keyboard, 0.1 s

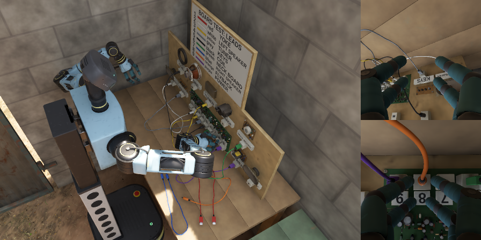R 176 1239 945, 76 51 40, -47 0 88, 23, tips 18 -17 131, 19 22 131, -19 15 131, -19 -15 131. L -261 1121 1326, 47 88 -2, 3 0 100, 40, tips 18 28 131, 19 -28 131, -19 -28 131, -19 28 131. Base. Camera 1318, 0 75 66, 100 0 0

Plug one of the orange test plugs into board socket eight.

R> x4
